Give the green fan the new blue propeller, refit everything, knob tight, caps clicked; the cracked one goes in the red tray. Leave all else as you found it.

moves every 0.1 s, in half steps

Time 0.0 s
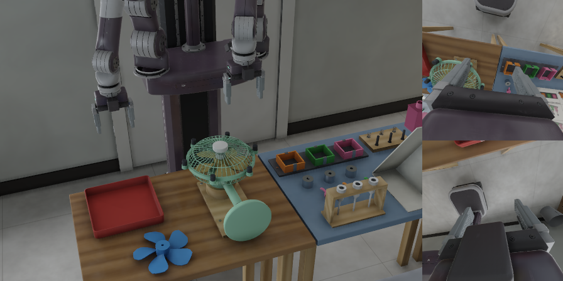C536 R415738604500600500404500471094e428626645 L517716608500600499596500528094e524626668

R502498502 L502498502
R502494502 L502494502
R500484502e500486500 L500484504e500486500
R500470502e500470500 L500472504e500470500
R500458502e500458500 L500458502e500458500
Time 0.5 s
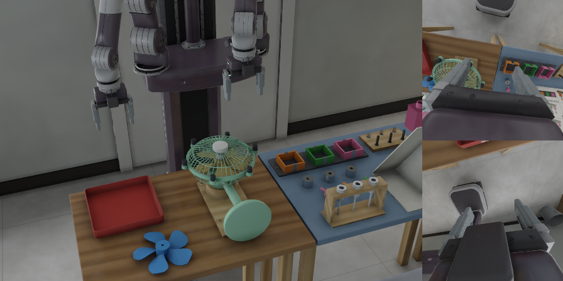C536 R415734603500600500404500471094e428623645 L517712608500600499596500528094e524623668

R502448502e502454504 L502448502e500456502
R502444502e502452508 L502446502e500456504
R502450504e502456504 L502452502e500458502
R500456504e500458500 L500456502e500458500
R500458502e500458498 L500456502e500456500
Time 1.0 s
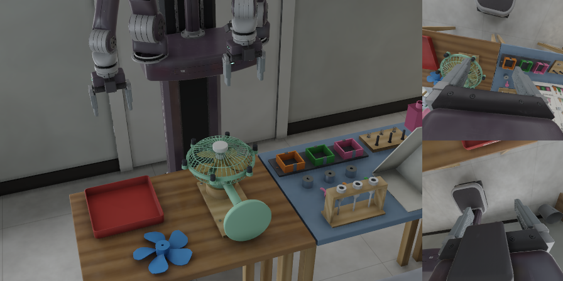C536 R415721604500600500404500471094e429611646 L517699608500600499596500528094e524611669

R500458502e500458498 L500456502e500456500
R502458502e500458498 L502458504e500458500
R502454502e500456500 L502456504e500458500
R502454502e500456500 L502456502e500458500
R500458504e500458500 L500458502e500458500
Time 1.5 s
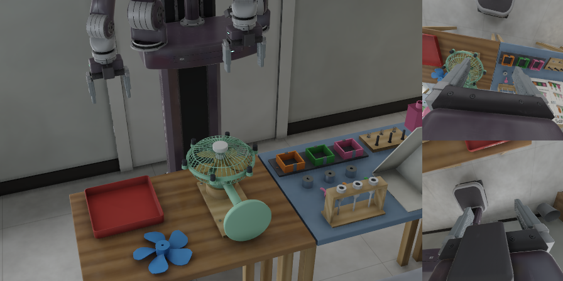C536 R416710603500600500404500471094e429600646 L517688608500600499596500528094e524600669

R500458504e500460500 L500458504e500458500
R500460502e500460498 L502460504e500458498
R502470502e498464490 L502470502e500462494
R502484502e498480492 L502486502e500478494
hold
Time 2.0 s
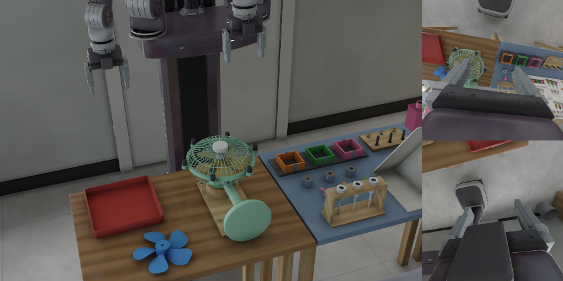C536 R416703603500600500404500471094e428591644 L517681608500600499596500528094e524590668

hold
hold
hold
hold
B503496500
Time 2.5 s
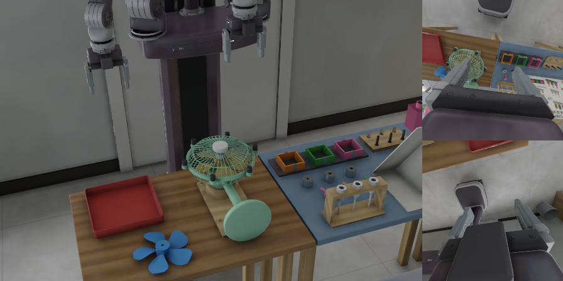C536 R415703603500600500404500471094e428591645 L517681608500600499596500528094e524590668

B510488500
B519478501
B527468502
B533460502
B537455501
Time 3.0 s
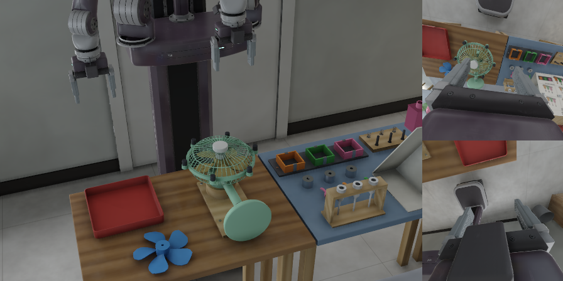C536 R407703590500600499404500470094e419591631 L509681595500600499596500529094e515590654

B540451501
B541450502
B541451502
B537456502
R502498504 L502498504 B532461502
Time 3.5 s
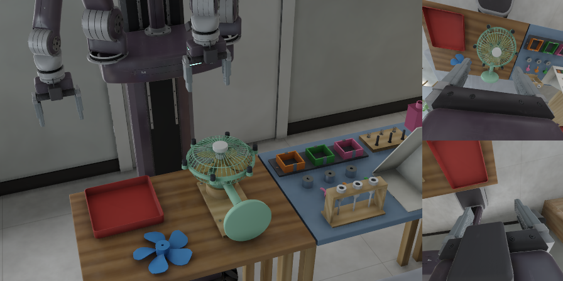C536 R388703558500600500405500470094e402591603 L489681564500600500596500529094e498590627

B526469501
B519478501
B510488501
hold
hold
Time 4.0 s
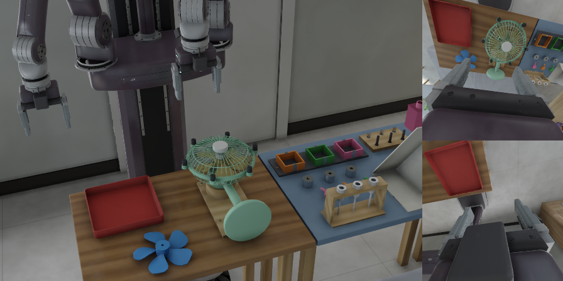C536 R382703550500600500405500470094e395590592 L484681556500600499595500530094e491590617

hold
hold
hold
hold
hold
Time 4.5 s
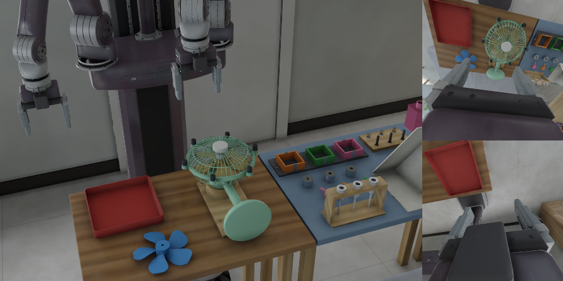C536 R382703550500600500405500470094e395591592 L484681556500600499595500530094e491590616

hold
R536506501500476500460 L506510514500504500460
R572516493500452500460 L512524520500508500460
R602522490500430500460 L519540528500512500460
R618526488500418500473 L523548538500516502480
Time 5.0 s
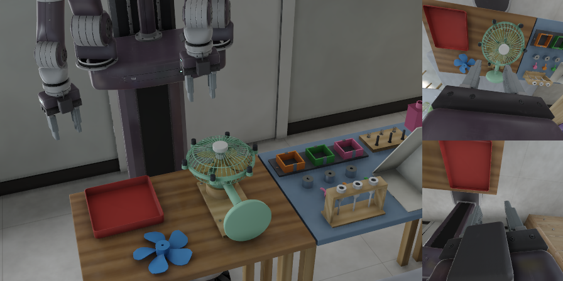C536 R398707548499600500423500437038e400592589 L487688560500600500597500523035e491590617

R628528488500412498500 L523554544500518502500
R628528490500412498500 L523556544500518500500
R628528490498410498500 L523558544500518498500
R628528488498410498500 L525556544500518500500
R626528486500412496500 L525556544500518500500
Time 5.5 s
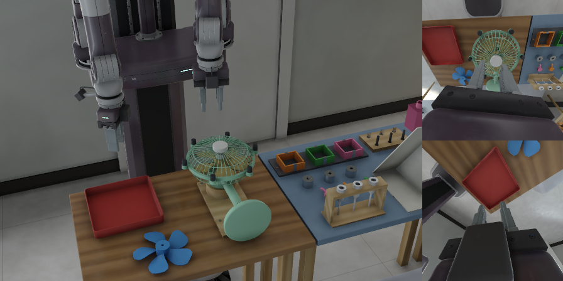C536 R428714544499600500484499401034e418598581 L492702570500600500600500508034e494592615

R628528486500412496500 L523558546500518500500
R628530488500412498500 L523558546500518500500
R628530488500412498500 L523556544500518500500
R626528486500412498500 L523556544500518500500
R626528486500410496500 L521556544500518500500
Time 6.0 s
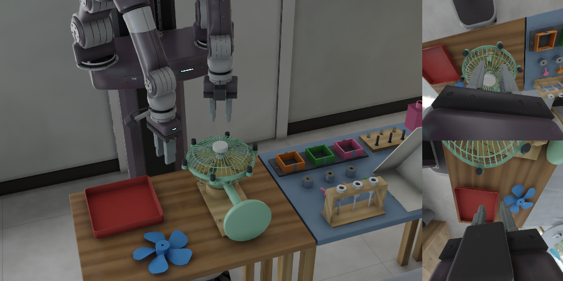C536 R465723540499600500566501425034e438610575 L500719582499600500599501490034e497597610

R628528486500410496500 L519552540500516500500
R622528488500416498500 L517546536500514498500
R602524490500428498500 L513536528500512498500
R574516493498446496500 L510522520500508500500
R540508497498470496500 L504510510
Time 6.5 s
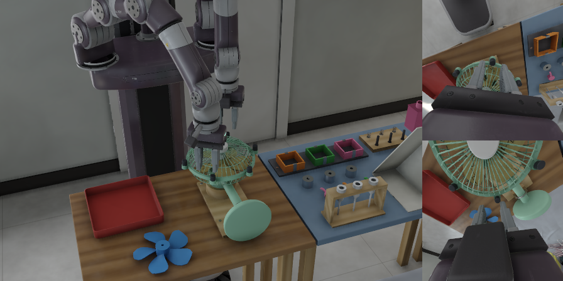C536 R490729536499600500597501477034e453625574 L504729589499600500598501479034e501604604

hold
hold
L498498502
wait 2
R500498502
hold
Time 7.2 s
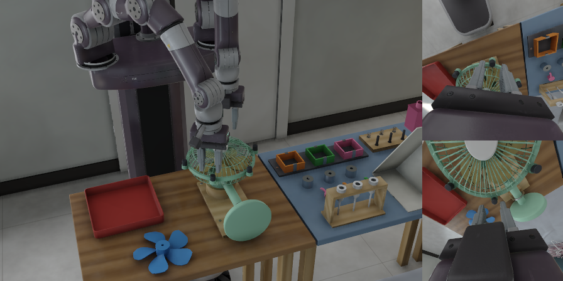C536 R491729536500600500598500479034e454626574 L504729590500600500598500479034e502604603

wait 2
R498496502 L498498502
R496496502
hold
L498498502
hold
L498498502
R502506502 L498506502
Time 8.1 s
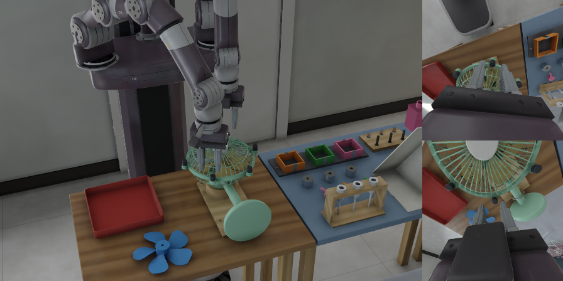C536 R491729536500600500598500479034e454626574 L504729590500600500598500479034e502604604

R506522500 L498520504
R506532500 L498528504
R504530500 L500526502
R500522502500500500500 L500520502498502500500
R498518502 L498516502
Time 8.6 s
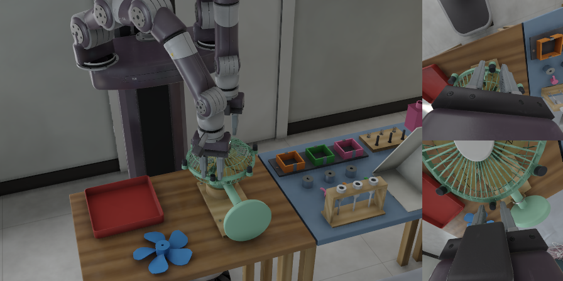C536 R492736536500600500598500479034e456631572 L504736590500600500598500479034e502609599

R498512502 L496510504
L498504502500500500500
hold
Re500502500 Le502500492
hold
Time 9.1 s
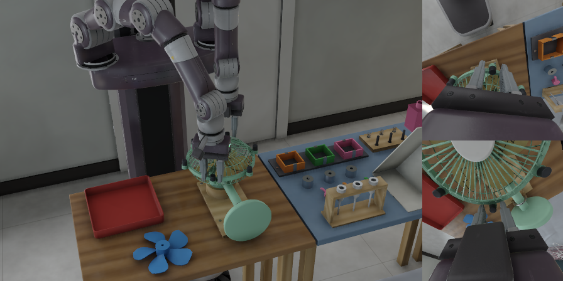C536 R492738536500600500598500479034e456632572 L504737590500600500598500479034e502611598

hold
hold
R498498502500500500466 L498498502500500500466
hold
hold
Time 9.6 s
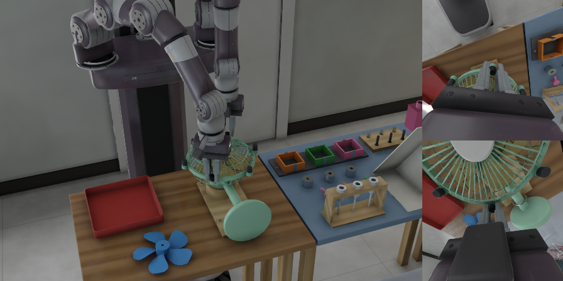C536 R493738536500600500598500479014e456632572 L504737590500600500598500479014e502611598

hold
hold
hold
R498488502 L498490500
R498478502 L498484500e498486516
R494470500 L496476500e496480520
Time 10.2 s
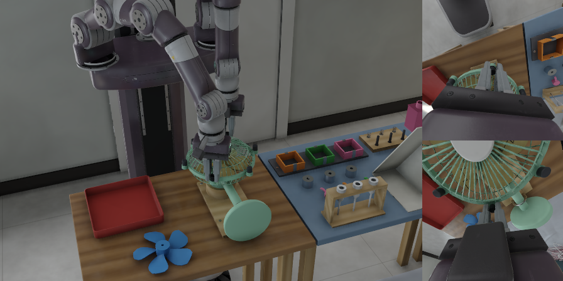C536 R493737536500600500598501479014e456632573 L504737590500600501598501479013e502611599

R486472498 L498468502e498474522
R462492485 L502474502498502500500
R439508469 L508484504500504500500
R417520456500498500500 L520490508500508500500
R401526452500498500500 L534500515500514500500
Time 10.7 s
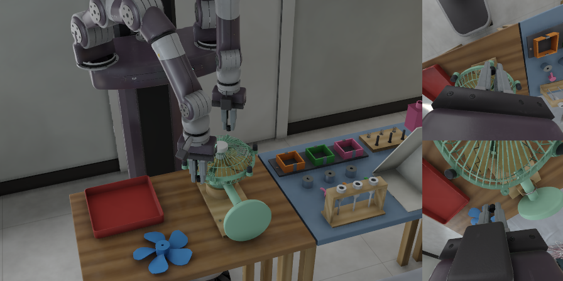C536 R481736531500600500598500480014e449629569 L506731591500600500597500476013e503606604

R393530452 L546518523500518500500
R395532452 L550536525500522500500
R395536452500498502500 L548556523500526500500
R397540452 L544570519500528500500
R397546452498498500500 L534578515500528500500
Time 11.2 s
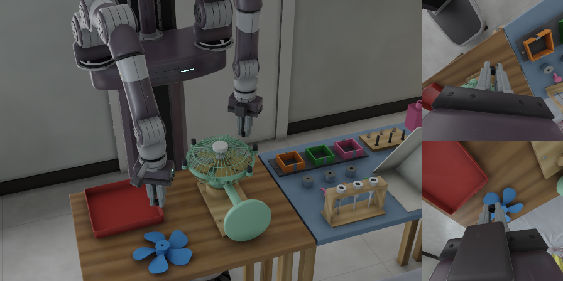C536 R453745518500600501598500481014e434634557 L519743596499600500590501456013e517616600

R401550454498498500500 L524582512498528498500
R403558456 L514584510498528498500
R411566458498498502500 L510582508498526498500
R431574467 L504572504500522500500
R452574477 L500558504500516500500
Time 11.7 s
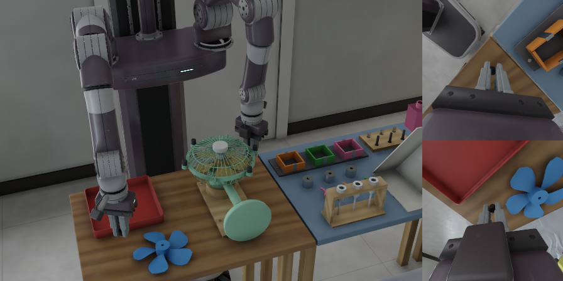C536 R431760508500600501598500482014e420649548 L523763598500600500578500438013e525638594

R474558490498498500500 L500538502500510500500
R492536498 L500522502
R500516500
L500502502
hold
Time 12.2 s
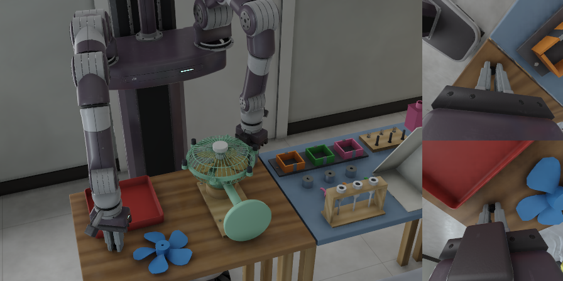C536 R426771505500600500599500483014e418658547 L523770598500600500574500433013e526644593

hold
hold
hold
R502498502
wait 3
R500496502500500500520 L498498502498500500520
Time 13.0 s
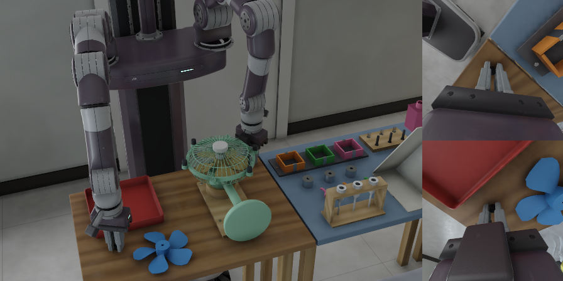C536 R426771505500600500599500483014e418658547 L523770598500600500574500433013e526644593

hold
R500498502
hold
R500488500500502500500 L500492502
R500468502500504500500 L500478502
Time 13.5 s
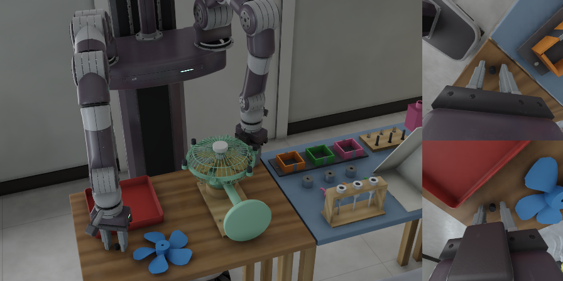C536 R427769505500600500598500482034e418657547 L523769598500600499574500433033e526644593

R508446510500512500500 L500458500500504500500
R520428526500526500500 L500436500500514500500
R537418545500538500500 L500420494500522500500
R555420565500546500500 L502410486500526500500
R567428575500548502500 L502406476500526500500
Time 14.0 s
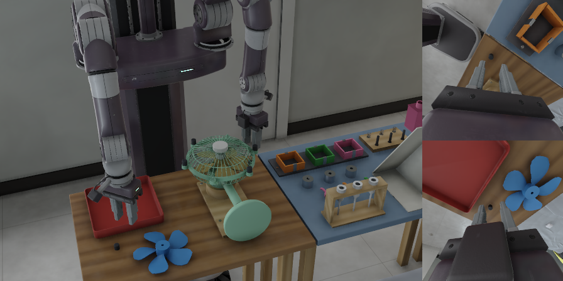C536 R436751515500600499589499454034e423638553 L523750596500600499563499422033e522626598

R571438581502548500500 L503408466502528500500
R572446585502548500500 L503416454502528500500
R576450587502550500500 L503424440500528500500
R578456589502550500500 L501442432500526502500
R578462589502550500500 L503462428500524502500
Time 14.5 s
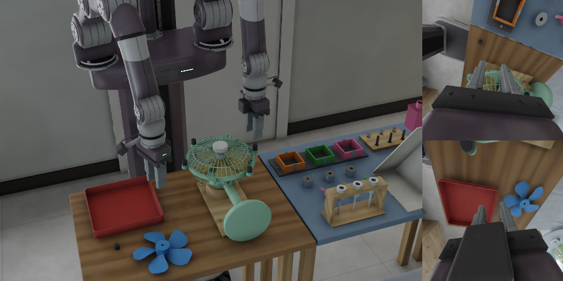C536 R454739535500600499564499423034e436622567 L524732583500600500544500410033e515609604

R578468589502548500500 L503484434500522500500
R576474587502546498500 L501506448500518500500
R563486571502538498500e523488532 L501520470500512500500e507520466
R539502547502526500500e530502523 L500524486498506500500e506510480
R520516526502514500500 L498524498
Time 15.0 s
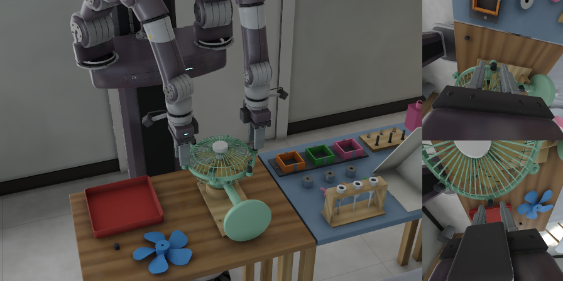C536 R472735554499600500532500405034e447616579 L524734572500600500531500405033e515613597

R506524512 L498522502
R500518504 L498514500
hold
hold
hold
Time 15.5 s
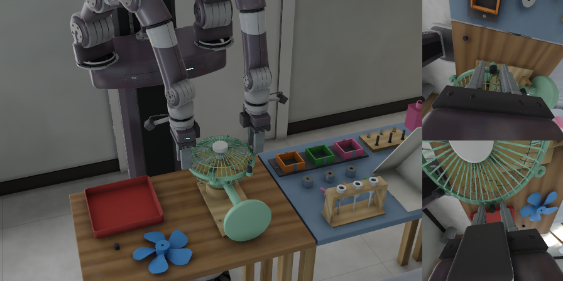C536 R472738555500600500531500405034e449619578 L524737572500600500531500405033e515615596

hold
R498498502500500500466 L498498502500500500466
L500498500
hold
hold
hold
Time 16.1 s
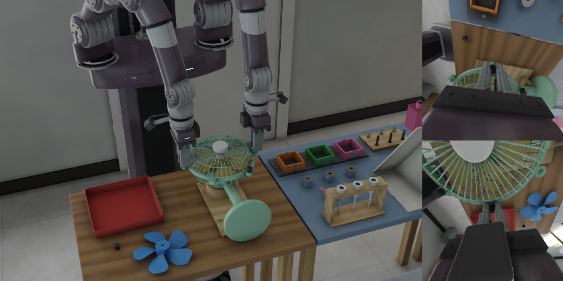C536 R472738555500600500531500405014e449619578 L524737571500600500531500405013e515615596

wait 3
R498498502
hold
hold
R496488502 L498488504
R496478502 L498478502
R494466504 L502466500500504500500
R488466510498500498500 L510464494500508498500
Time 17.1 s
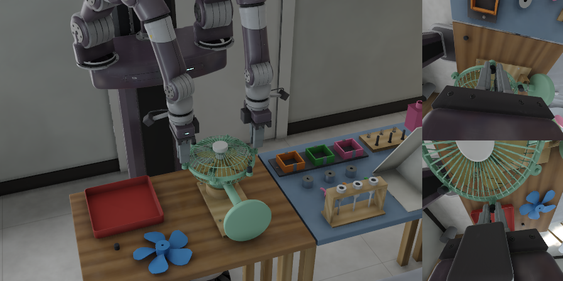C536 R472733555500600500531500405014e448616580 L525733571500600500529500404013e515613597

R470486523 L530482475500514498500
R453508535 L551498455500520500500
R439542545 L557532453500526500500
R435574549 L551566459500530500500
R445598541 L537598471498536500500
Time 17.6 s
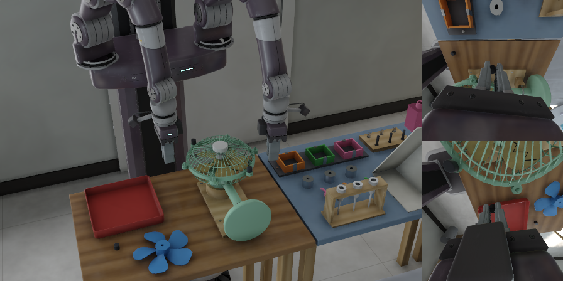C536 R459744565500600500531500405014e445617580 L537741560499600501508501400013e522621593

R459612531 L524618480496538498500
R474614520 L512624490496538498500
R484606512 L506616496498534498500
R492578506 L500584500498522498500
R498546504 L498552502498512500500
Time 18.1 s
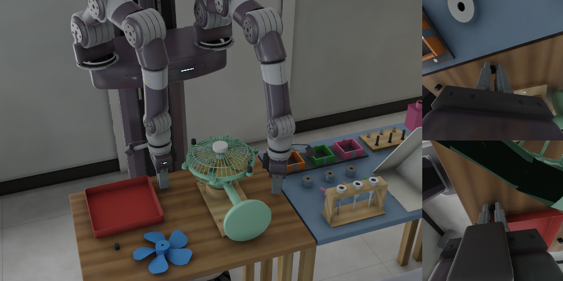C536 R454769569500600500531500405014e450641572 L540767558500600501481501402013e527647585

R500518502 L496522502
L496506504
R498500500
hold
R498500500500500500520 L500500502500500500520
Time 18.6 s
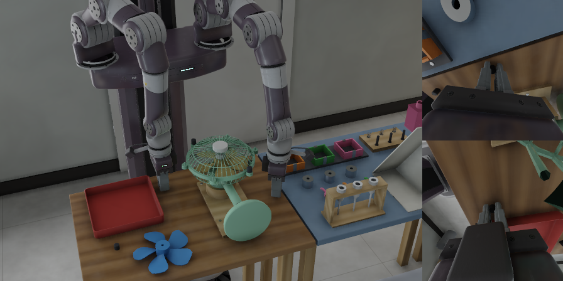C536 R454771569500600500531500405014e451644572 L540770558500600500479500402016e527650584

hold
L498498500
hold
R498494502 L498494502
R500478502500504500500 L498476502500502498500
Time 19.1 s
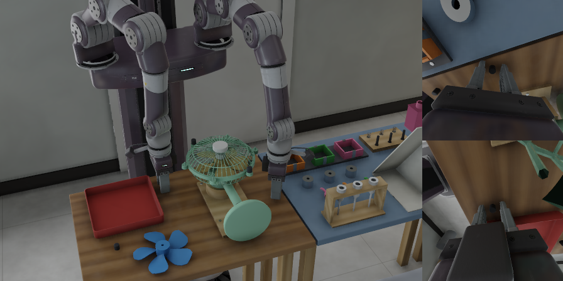C536 R454771569500600500530500405034e451644572 L540770558500600500479500402033e527650584

R500456502500510500500 L498452500500506498500
R504426502500530500500 L494420498500516500500
R508402506500552500500 L488396494500526500500
R520390512500566500500e475402554 L478382486500534500500
R532390523500570502500e477406568 L464382477500536500500
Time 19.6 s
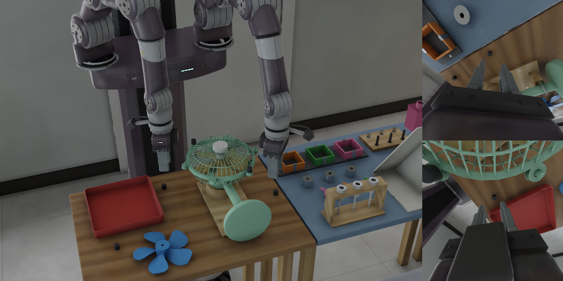C536 R457748571501600499491500400034e447625579 L537746556501600499459500409033e523631588

R549398531500572502500 L449392465502536502500
R567414537500570500500 L437410455502536502500
R577446543502564500500 L431448453502532500500
R575474543502558500500 L435480455500526500500
R553500533502542500500 L455510469500518502500
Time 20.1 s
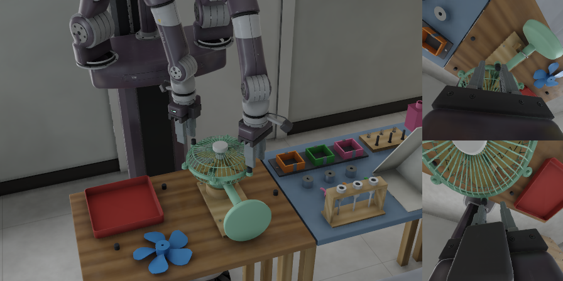C536 R475733580500600499438499421034e450612595 L521731545501600500436500423033e511620588

R530518519502524500500 L474526484500512502500
R512526510 L488530496
R502522504500504498500 L496526500
R498512502 L498514502
hold
